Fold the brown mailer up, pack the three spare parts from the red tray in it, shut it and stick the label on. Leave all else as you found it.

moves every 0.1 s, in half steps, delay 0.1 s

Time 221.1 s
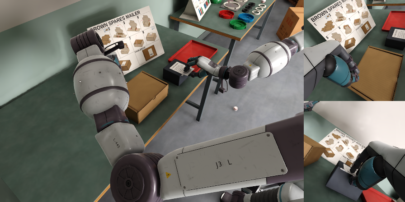C547 R548666460443569544445428543009t522543653i530573655m506572654e695612469 L464639417528596492517486402000t521451653i530436654m506437654e494609295

Rt500501500i500499500m500499500
Rt500503499i500498499m500498499
Rt500506498i499496498m501496499
hold
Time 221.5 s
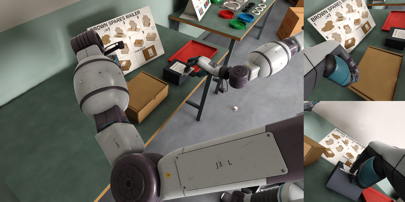C547 R548666460443569544445428543006t522545654i530571655m506572655e695612469 L464639417528596492517486402000t521451653i530436654m506437654e494609295

Rm500496498
hold
Rt500503499i500495498
hold
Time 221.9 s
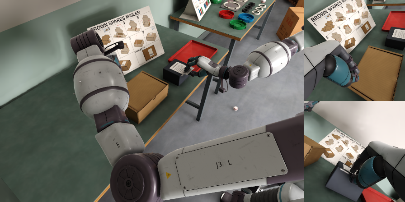C547 R548665460443569545445428542002t521548653i529571654m506571655e695612469 L464639417528596492517486402000t521451653i530436654m506437654e494609295

hold
R506498496t501504498
R511494491t501508497i500492497m500494498
R517490487t501508497i500491497
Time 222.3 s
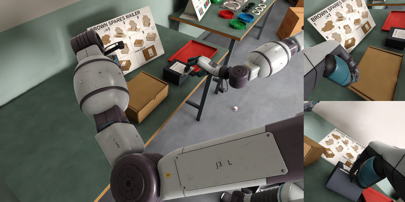C547 R548665460443569545446428542001t522549652i529570654m506571654e695612469 L464639417528596492517486402000t521451653i530436654m506437654e494609295

R519486485
R520478483t500508498
R520472483
R523468482
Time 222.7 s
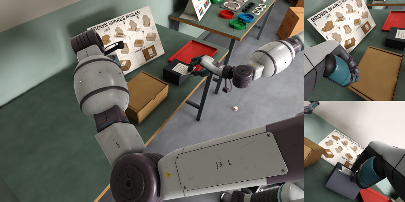C547 R552662457443569544445428543000t522551651i530567653m505568654e698610469 L464639417528596492517487402000t521451653i530436654m506437654e494609295

R523468482t500508497i500493498m501496498
R523468482 Lt500498500
R519462481e510482507
R498440480e494488511 Lt500498499
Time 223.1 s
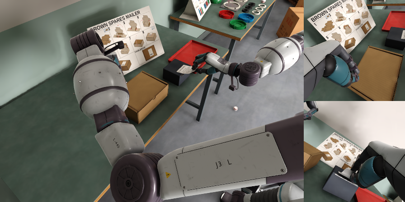C547 R556656453443569544445428543000t522551652i530567654m506568654e701607470 L464639417528596492517487402000t521451653i530436654m506437654e494609295

R471418478501500503500e475502511 Lt500497499
R438414472503500505500e446530504
R419432466504500506500e422554494
R401448462504500506500e402570483
